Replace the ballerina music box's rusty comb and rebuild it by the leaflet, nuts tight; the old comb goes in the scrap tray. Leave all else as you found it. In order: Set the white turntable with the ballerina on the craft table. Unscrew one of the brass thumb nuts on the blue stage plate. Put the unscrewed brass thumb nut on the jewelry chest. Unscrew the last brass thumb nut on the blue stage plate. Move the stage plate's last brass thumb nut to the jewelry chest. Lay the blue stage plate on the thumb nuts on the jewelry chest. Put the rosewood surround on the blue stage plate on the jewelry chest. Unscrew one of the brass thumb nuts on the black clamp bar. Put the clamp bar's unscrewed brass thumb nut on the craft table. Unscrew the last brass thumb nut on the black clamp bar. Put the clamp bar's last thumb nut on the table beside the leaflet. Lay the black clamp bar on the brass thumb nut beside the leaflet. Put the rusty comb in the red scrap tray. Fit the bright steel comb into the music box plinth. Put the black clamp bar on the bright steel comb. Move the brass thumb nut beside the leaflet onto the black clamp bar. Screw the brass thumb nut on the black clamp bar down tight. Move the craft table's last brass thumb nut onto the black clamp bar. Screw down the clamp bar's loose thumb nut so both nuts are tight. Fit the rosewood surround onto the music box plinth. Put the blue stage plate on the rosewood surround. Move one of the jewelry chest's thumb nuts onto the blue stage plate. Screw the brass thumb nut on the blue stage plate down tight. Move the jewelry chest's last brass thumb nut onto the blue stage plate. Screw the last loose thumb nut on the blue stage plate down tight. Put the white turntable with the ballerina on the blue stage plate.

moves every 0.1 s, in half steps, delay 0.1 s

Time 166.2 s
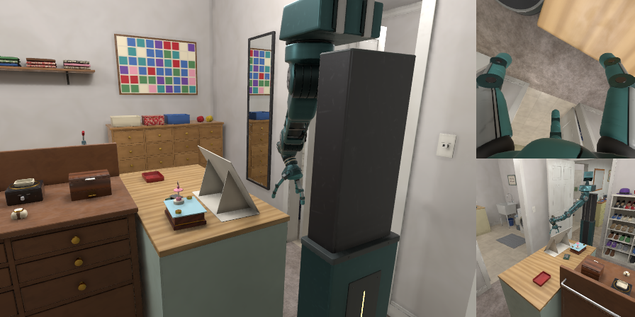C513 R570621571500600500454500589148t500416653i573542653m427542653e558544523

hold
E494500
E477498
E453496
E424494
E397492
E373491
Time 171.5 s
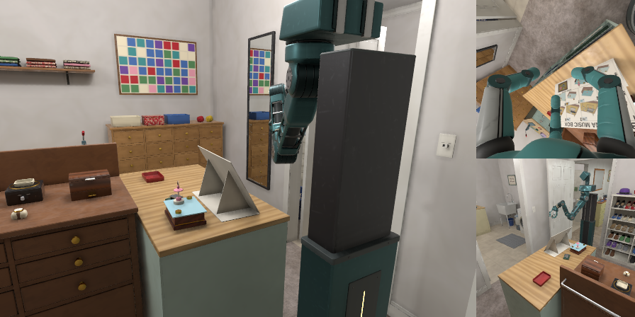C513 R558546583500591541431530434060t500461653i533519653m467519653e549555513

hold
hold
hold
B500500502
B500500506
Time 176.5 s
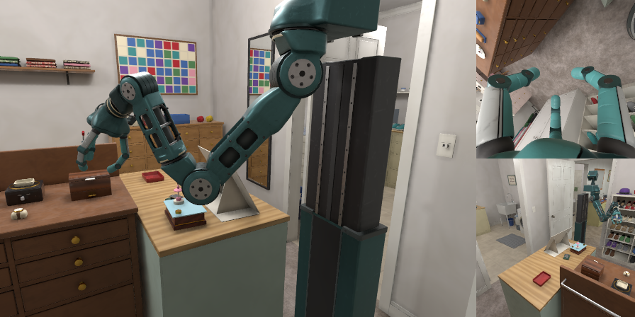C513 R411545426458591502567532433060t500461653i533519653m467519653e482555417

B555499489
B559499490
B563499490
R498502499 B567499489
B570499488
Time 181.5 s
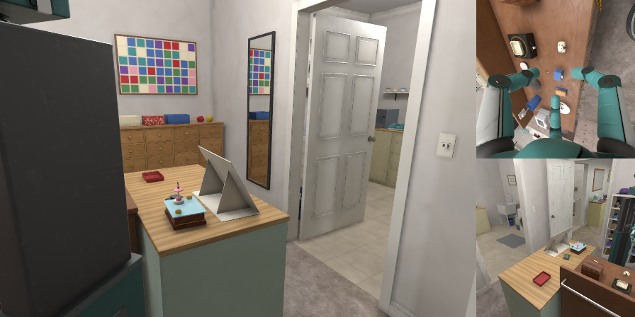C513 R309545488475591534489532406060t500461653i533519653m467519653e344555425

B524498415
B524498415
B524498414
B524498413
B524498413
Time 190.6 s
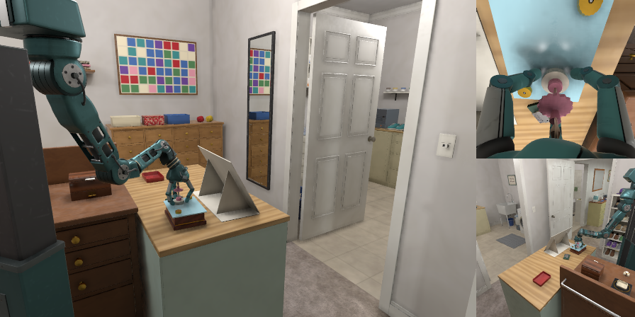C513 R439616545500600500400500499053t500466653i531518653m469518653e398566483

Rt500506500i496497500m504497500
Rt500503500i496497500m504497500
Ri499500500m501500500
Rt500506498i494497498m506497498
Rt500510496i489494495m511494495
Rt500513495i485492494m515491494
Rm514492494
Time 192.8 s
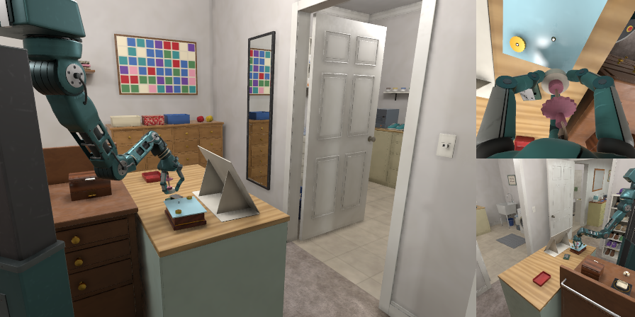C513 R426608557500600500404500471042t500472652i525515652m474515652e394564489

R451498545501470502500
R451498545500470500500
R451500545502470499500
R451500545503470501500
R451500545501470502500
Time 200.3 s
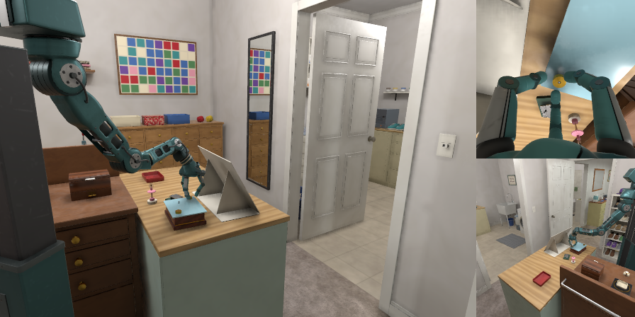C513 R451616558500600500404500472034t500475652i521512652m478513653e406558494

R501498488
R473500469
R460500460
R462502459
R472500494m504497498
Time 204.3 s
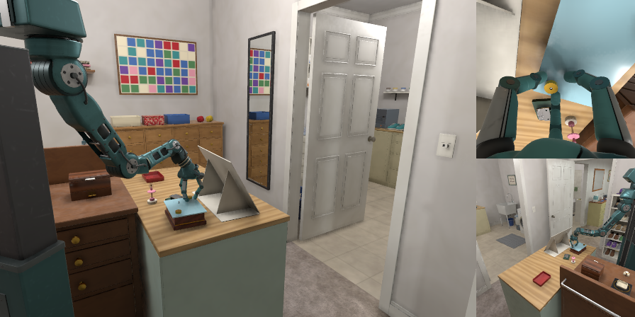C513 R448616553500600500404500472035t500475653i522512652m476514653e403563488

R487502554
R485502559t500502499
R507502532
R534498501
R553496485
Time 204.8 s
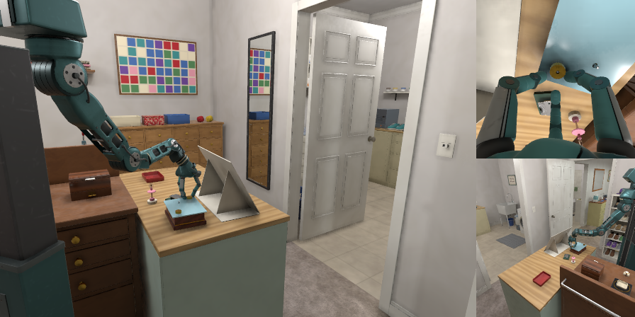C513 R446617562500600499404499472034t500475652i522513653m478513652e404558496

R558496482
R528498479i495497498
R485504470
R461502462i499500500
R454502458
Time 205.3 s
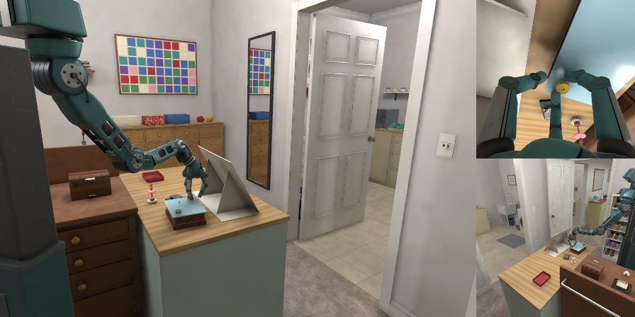C513 R453616557500600501404500472035t500475652i522512652m476514653e406559492

R468500489
R481498530
R488500555
R487502563
R504502534t500506499
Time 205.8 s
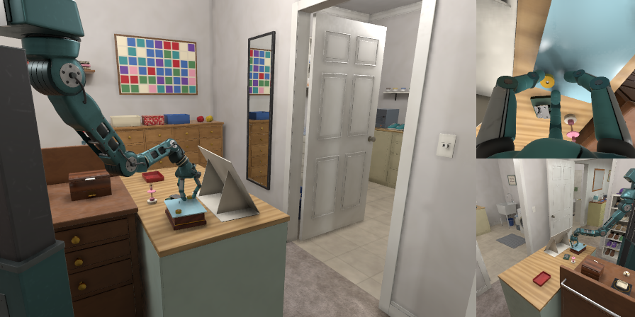C513 R446616557500600500404500472037t500470654i522513653m478513652e403560492

R530498503t500502500
R551496486
R560496481t500499500
R529500477i495497498
R485502470
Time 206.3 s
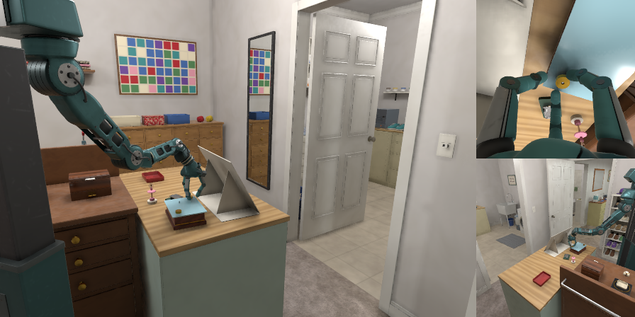C513 R453616559500600500404500472035t500475653i524514653m478513652e408556496

R459502462i499500500
R454502458
R468500489
R483498529
R488502553
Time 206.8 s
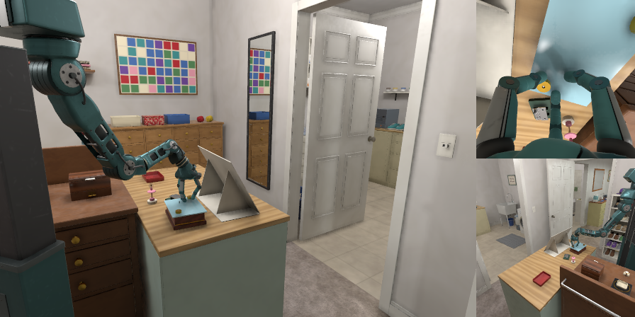C513 R446616553500600500404500472034t500474653i522513653m478513652e402563488

R487502563t500503499
R505502536t500506498
R530498503t500503499
R550496484t500501500
R558496482i498499499
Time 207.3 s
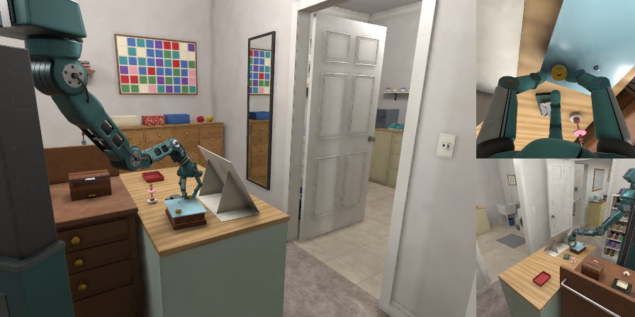C513 R447617562499600499404499472035t500475652i524514653m478513652e405557496

R527500478t500499500i495497498
R485502470i498499499
R461502462
R454502458
R468500489
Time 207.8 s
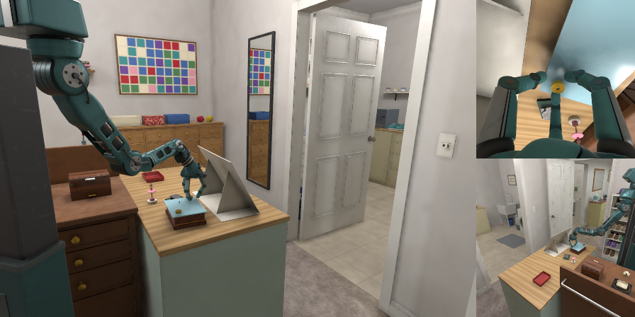C513 R451616555500600500404500472037t500475652i522513652m474515653e404561490

R481498530
R488502553
R486502561t500503500
R505502536t500506499
R531498504
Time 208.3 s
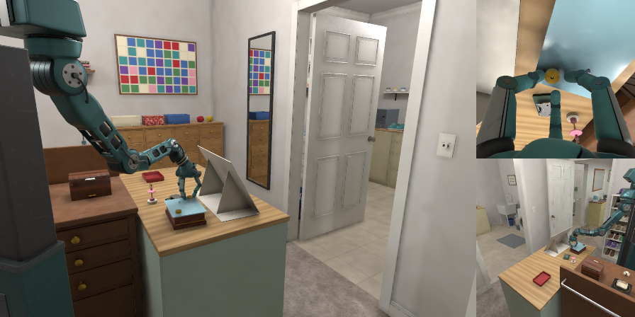C513 R446616560499600500404499472035t500473653i522513652m478513652e403559495

R551496486t500501500
R557496480t500499500
R527500478t500499500i495497499
R485502470
R461502462i499500500
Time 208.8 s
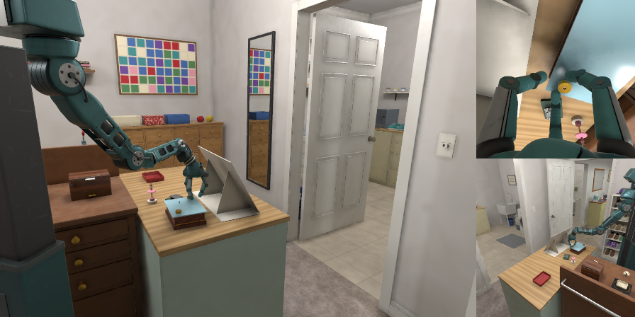C513 R454616558499600500404500472034t500475653i523513653m478513652e407557494

R454502458
R468498489
R484498530
R488502553
R487504558
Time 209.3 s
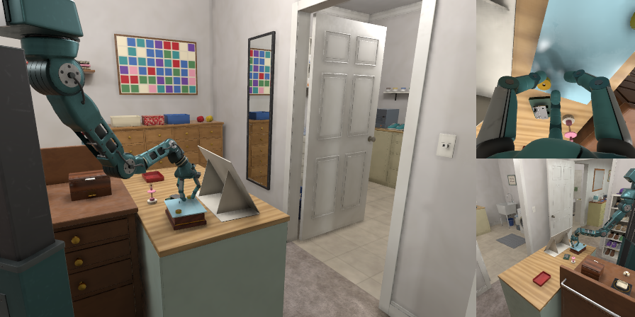C513 R446616554501600500404501472036t500472653i522512653m478513652e403562490

R505504531t500505499
R532498502
R551496486
R553496485
R513502487i495497498
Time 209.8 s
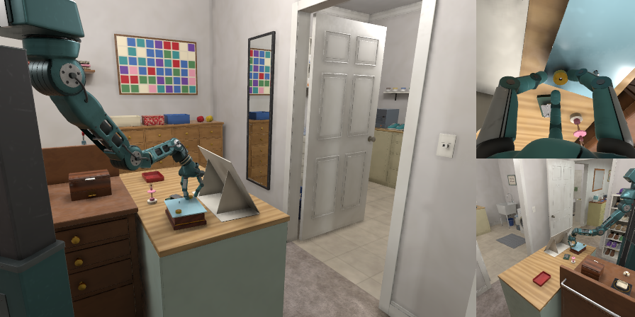C513 R450616560500600499404500472036t500475653i526515654m478513652e406557496

R471508487t500499500i498499499
R462506492
hold
hold
hold
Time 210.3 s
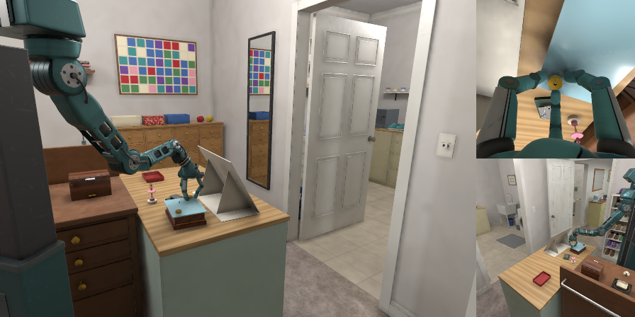C513 R449617558500600500404500472034t500474653i522512652m478513652e404560493

hold
hold
hold
hold
R497498499
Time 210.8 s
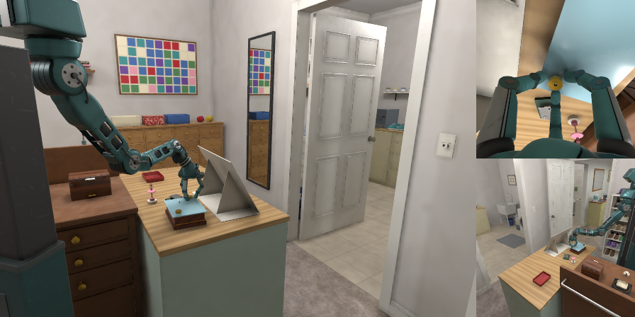C513 R449617558500600500404500472034t500474653i522512652m478513652e405560493

hold
hold
hold
Rt500505500i496498500m504498500
hold
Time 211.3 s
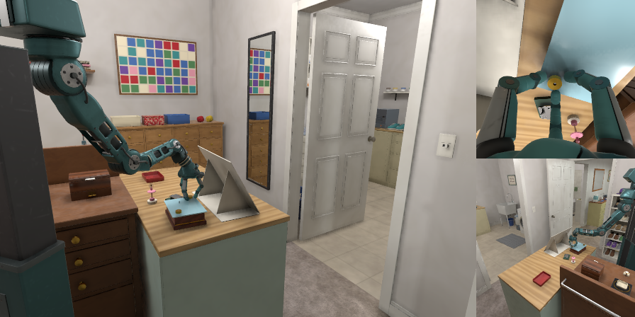C513 R449617558500600500404500472034t500474653i522512652m478513652e404560493

Rt500505500m504498500
Rt500505500i496498500m504498500
Rt500505500i496498500m504498500
Rt500500499i496498500m504498500
Rt500502499i499500500m501500500
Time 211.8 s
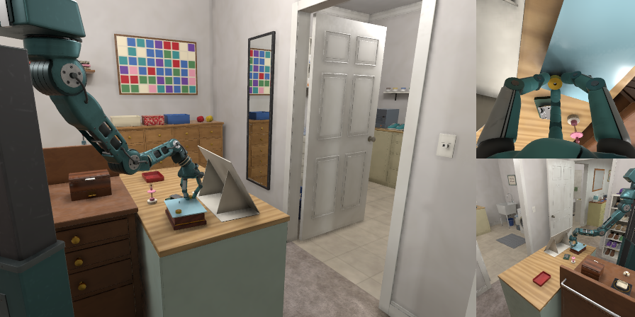C513 R449617558500600500404500472022t500481653i517510652m483510653e404560493

Rt500505498i496498498m505497498
Rt500510497i492495496m508495496
Rt500511496i489494494m511494494
hold
hold
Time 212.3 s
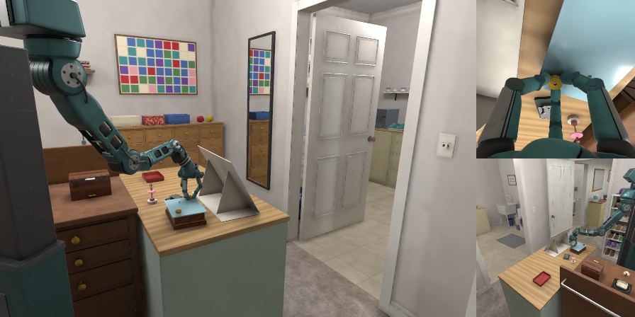C513 R449617558500600500404500472019t500482653i515509652m485509652e404560493

hold
hold
R497498499
hold
hold
hold
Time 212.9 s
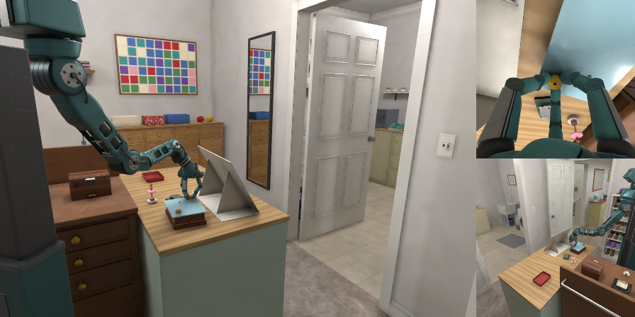C513 R449617558500600500404500472018t500481653i515509652m485509652e404560492

R497500499500490500500
R497500499500482500500
R499500498500480500500
R499500498500478500500
R497498499500472500500
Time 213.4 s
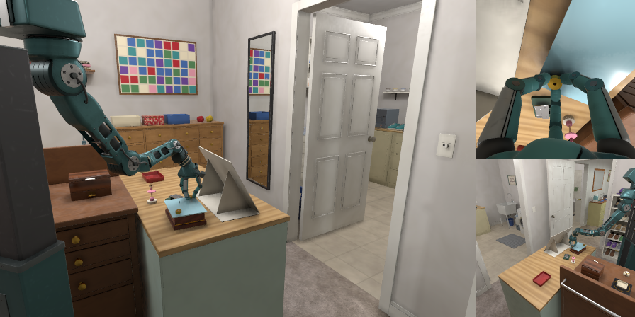C513 R449617558500600500407500462018t500481653i515509652m485509652e404561491

R497498499500468500500i491494495m509494495
R499496498500466500500
R499496498500466500500i491494495m509494495
R497494499501468502500i491493495m509494495
R498492501501472502500i491493495m509494495
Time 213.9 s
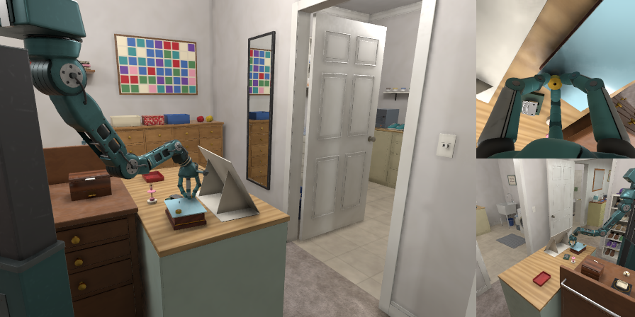C513 R449616557500600500422500437018t500481653i515509652m485508652e404563488

R498492501500482500500i491493495m508494495
R497492499i492493495m508494495
Ri492493495m508493495
Ri492493495m508494495
Ri492493495m508494495
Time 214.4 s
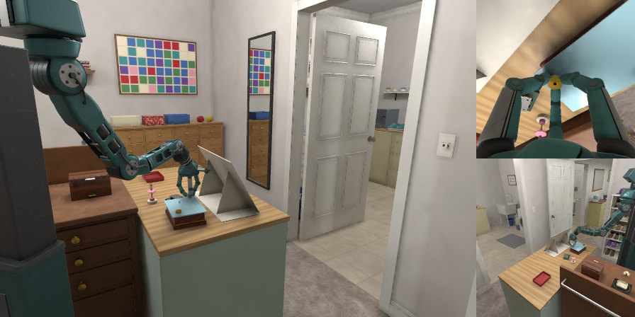C513 R449615557500600500432500427019t500481653i515509652m485508652e405563487

Ri492493495m508493495
Ri492493495m508493495
Ri492493496m508493496
Ri492493496m508493496
Ri492493496m508493496
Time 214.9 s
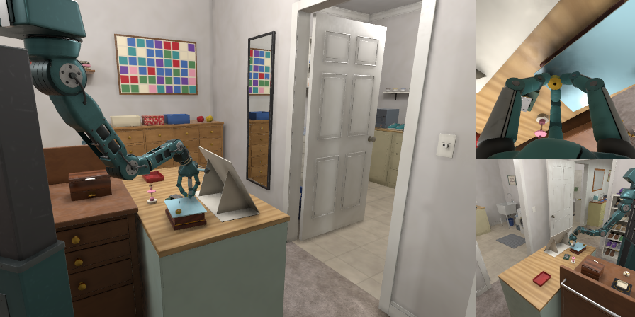C513 R449615557500600500432500427019t500481653i515509652m485508652e405563487

Ri492492495m508493495
R497492499i492492495m508493495
R497482499i492492495m508493495
R490472498i492492495m508493495
R475468495t500510495i492492495m508493495
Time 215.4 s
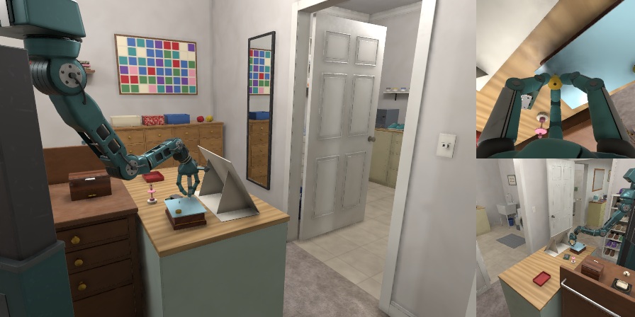C513 R448612557500600500432500427019t500481653i515509652m485509652e405563487

R445478489i492492495m508493495
R419494485i492492495m508493495
R403500481i492492496m508493496
R396500480i492492496m508493496
R396500480501500502500i492492496m508493496
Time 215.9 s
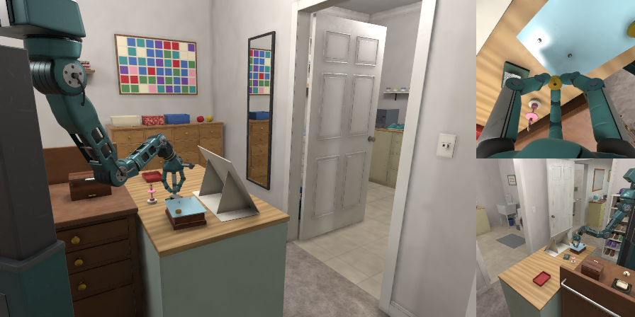C513 R429608554500600500431500427019t500482652i515509652m485509652e397567482

R396500480i492492495m508493495
R396500480i492492495m508493495
R396500480i492492495m508493495
R396500480i492492495m508493496
R396500480i492492495m508493496
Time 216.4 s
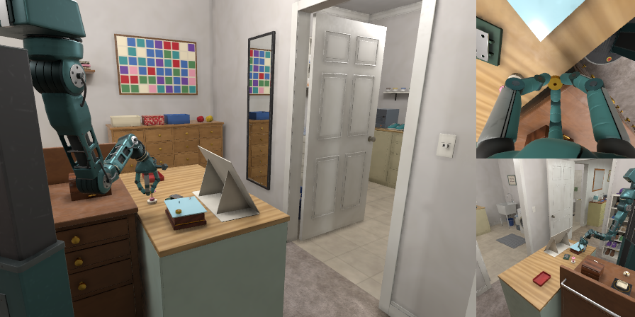C513 R401608548500600501431501427019t500482652i515509652m485509652e386572473

R396500480i492492495m508493496
R399500481i492492495m508493495
R406500482i492492495m508493495
R420502484i492492495m508493495
R448516490i492492495m508493496
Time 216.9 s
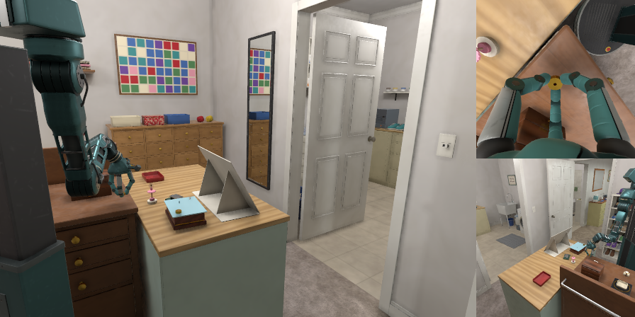C513 R374608543500600501431501427018t500482652i515509652m485509652e379572470

R476528496i492492495m508493496
R493530499i492492495m508493496
R500524500i492492495m508493495
R502518499i492492495m508492495
R502516499i492492495m508492495
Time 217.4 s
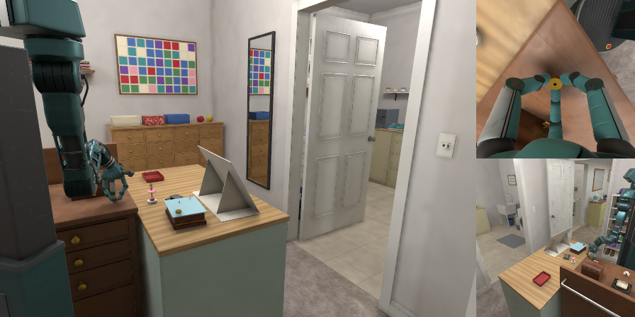C513 R369615542500600500431500427019t500482652i515509652m485509652e377573468

R500514500i492492495m508493496
R500510500i492492495m507493496
R500504500i492492495m507493496
Ri492492495m508492495
Ri492492495m508492495
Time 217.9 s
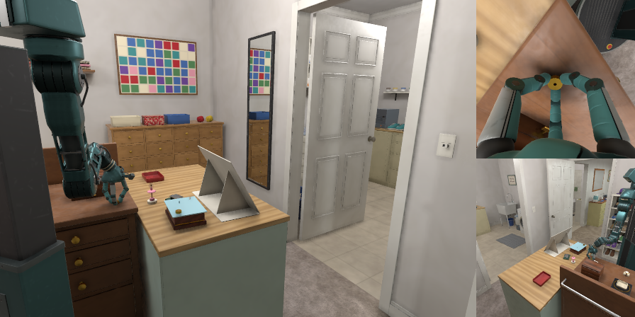C513 R369617542500600500431500427019t500482652i515509652m485509652e377573468

Ri492492495m508492495
Ri492492495m507492496
Ri493492495m507492496
Ri493492495m507492496
Ri493492496m507492496
Ri493492496m507492496
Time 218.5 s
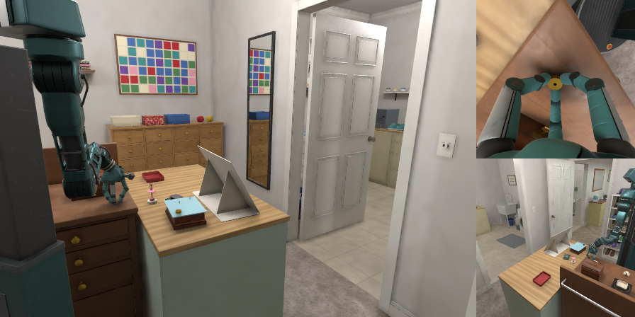C513 R369617542500600500431500427019t500482652i515509652m485509652e377573468

Ri493492496m507492496
Ri492492495m507492495
R500502500i492492495m507492495
R500504500i492492495m507492495
R500504500i492492495m507492496
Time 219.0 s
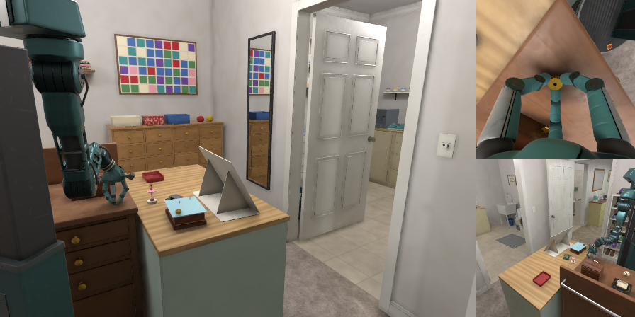C513 R369618542500600500431500427019t500482652i515509652m485509652e377573468

Ri492492495m507492496
Ri492492495m507492496
Ri493492495m507492496
Ri493492496m507492496
Ri493492496m507492496
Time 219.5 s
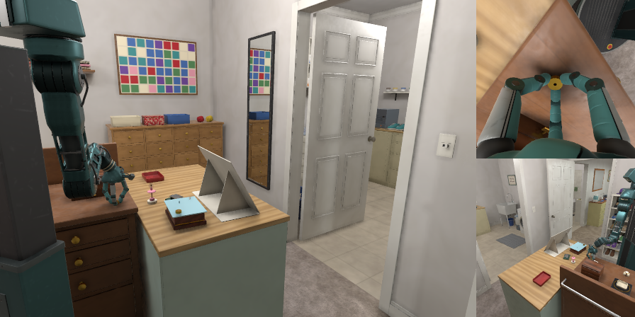C513 R369618542500600501431500427019t500482652i515509652m485509652e377573468

Ri493492496m507492496
Ri492491495m507492496
Ri492491495m507492496
Ri492491495m507492496
Ri492492495m507492495
R500504500i492492495m507492495
R500506500i492492495m507492495
Ri492491495m507492496
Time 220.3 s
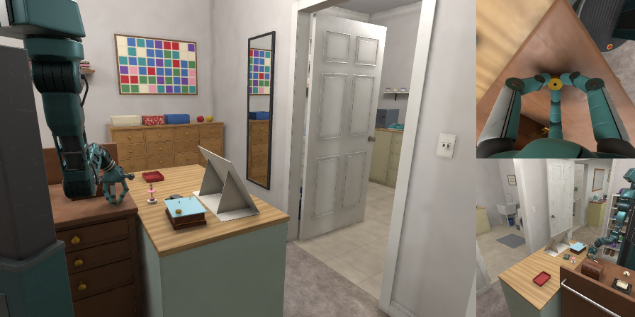C513 R369618542500600501431500427019t500482652i515509652m485509652e377573468

Ri492491495m507492496
Ri492491495m507492496
Ri492491495m507492496
Ri492491495m508492496
Ri492491495m508492496
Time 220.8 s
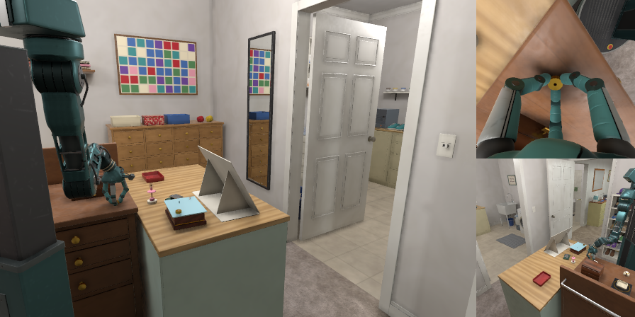C513 R369618542500600501431501427019t500482652i515509652m485509652e377573467

Ri492491496m508492496
Ri492491495m507492495
Ri492491495m507492495
Ri492491495m507492495
Ri492491495m507492496
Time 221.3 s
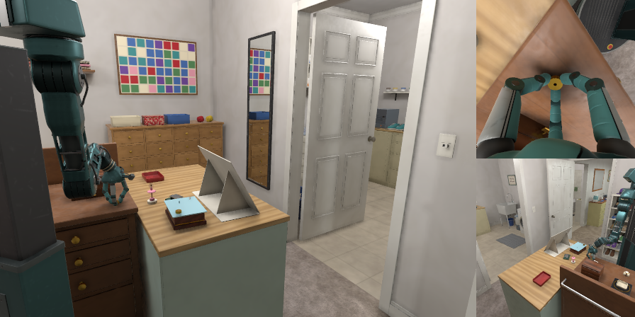C513 R369618542500600501431501427018t500482652i515509652m485509652e377573467

R500502500i492491495m507492496
R502500499i492491495m507492496
R502498499i492491495m507492496
Ri492491495m507492496
Ri492491495m507492496
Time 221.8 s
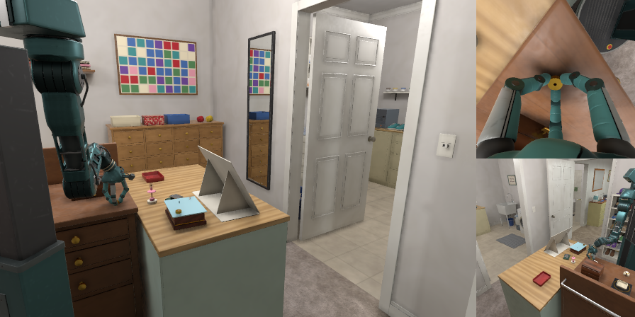C513 R370618542500600500432500427019t500482652i515509652m485509652e377573467

Ri492491495m507492496
Rt500507497i494493496m506494497
Rt500502499i498498499m502498499
Rt500499500i501500500m499500500
Rt500499500i501501500m499501500
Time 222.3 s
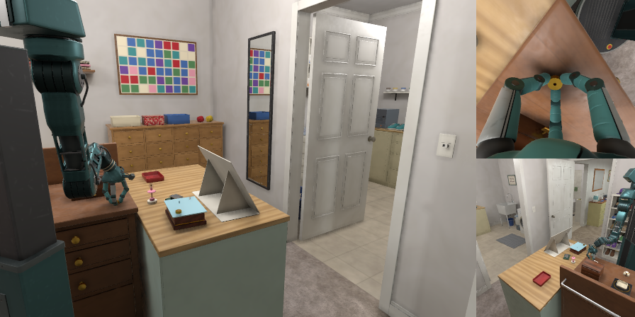C513 R370618542500600500431500427020t500481652i515509652m484509652e377573467

R500500500t500499500i502501500m498501500
Rt500498500i502501500m498501500
Rt500495500i504502500m496502500
Ri504502500m496502500
hold
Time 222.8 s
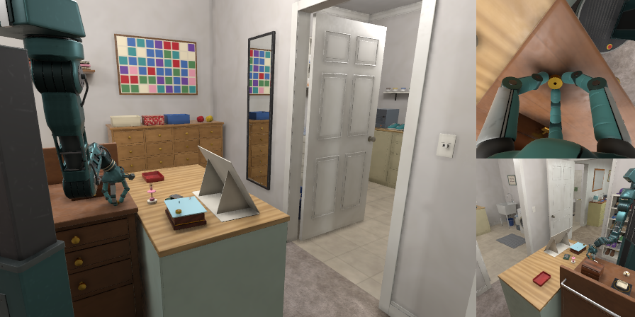C513 R370618542500600500431500427028t500477653i519511652m481511652e377573467

hold
hold
hold
R500474500
R504450498500502500500
R525442492500508500500
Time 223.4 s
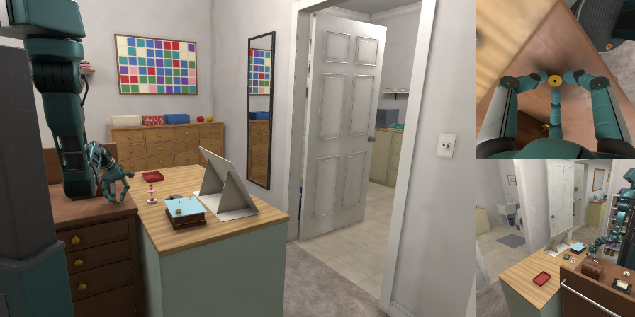C513 R370614542500600501431500427033t500475653i521512652m479512652e377573468

R554450482499514498500
R577470475497520499500
R592492470498524501500i501500501
R598502469500526500500
R597504467499526498500i501500500m499500500
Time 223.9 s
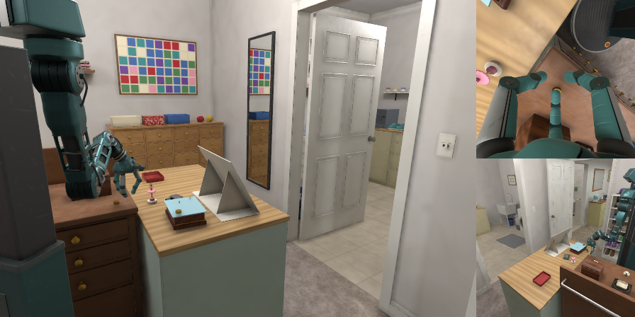C513 R388606536499600500420499440033t500475653i522512653m479512652e381573466

R596504468499526498500
R597504470499528498500
R597504470499528498500
R598504469499526498500
R596504468501526497500
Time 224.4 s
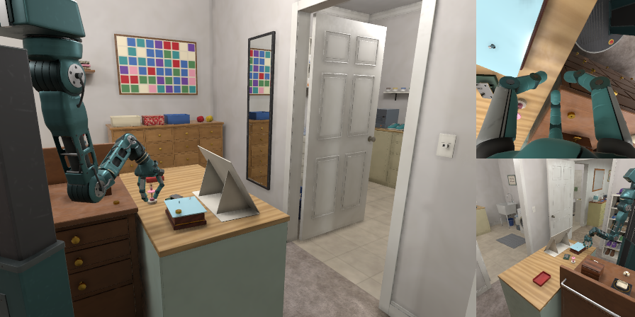C513 R414607528499600500408499462034t500475653i522513652m478513652e386574461

R590504470501524497500
R582502472499522498500
R573502477499520498500
R561502483499518498500
R551502486499514498500
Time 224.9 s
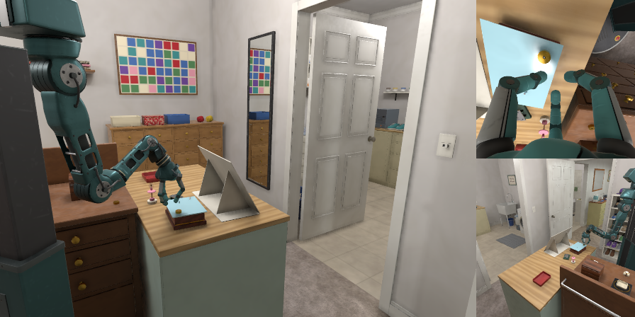C513 R436608520499600500402500482034t500475653i522513652m478513652e391574462

R538500487500510500500
R529500490500508500500
R515500495
hold
hold
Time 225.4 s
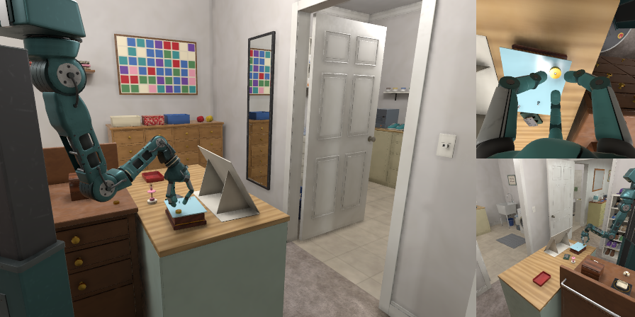C513 R444608518499600500401499489034t500475653i522513652m478513652e394573464

hold
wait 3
R500520500
R503540501
R513542503
R524532504501500497500
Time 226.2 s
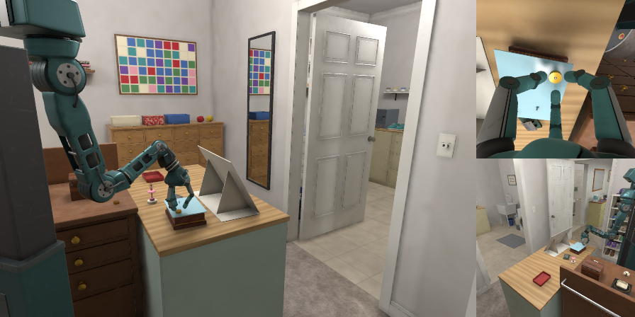C513 R445613518499600500401499489034t500475653i522513652m478513652e393574463

R533518504
R528506502
R499500489
R470498475
R454498467
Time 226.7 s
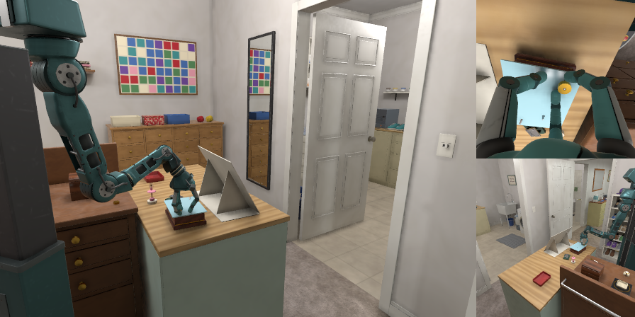C513 R449616517500600500401500489034t500475653i522513652m477513652e395573463

R454500467
R470500499m504497499
R489500537
R496502555m501500500
R492502560
